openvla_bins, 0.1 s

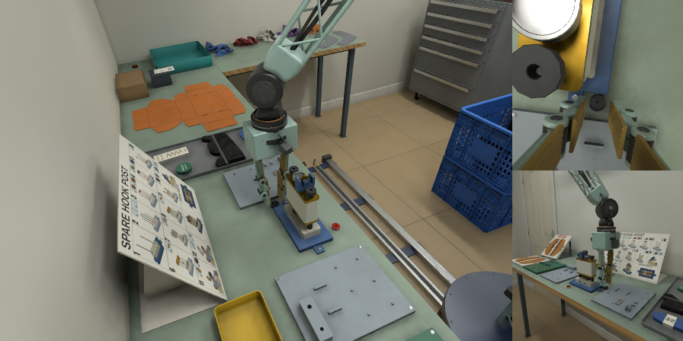R 53 69 904, 8 79 61, -93 28 -24, 35. Base. Camera 647, -8 -79 -61

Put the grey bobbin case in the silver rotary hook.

128 130 130 128 128 128 51 128 128 128
